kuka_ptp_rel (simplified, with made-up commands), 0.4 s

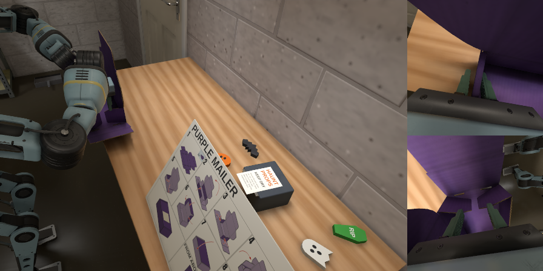R joints 93 22 -69 99 -107 94 -20, 486 -38 82, -1 19 -98, -100 0 1, 53. L joints 100 41 -95 115 39 -81 80, 524 185 26, 50 10 -86, 0 -99 -12, 22. Torso joints 397. Base. Camera 419 -890 677, 39 63 -67, 88 -48 6

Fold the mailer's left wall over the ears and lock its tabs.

R: PTP_REL {A1 0.09, A2 -0.09, A3 0.02, A4 -0.20, A5 0.05, A6 0.03, A7 -0.09}
R: GRIP(53.8)
L: PTP_REL {A1 -1.05, A2 0.24, A3 0.33, A4 -0.42, A5 -0.66, A6 1.50, A7 0.13}
L: GRIP(21.7)
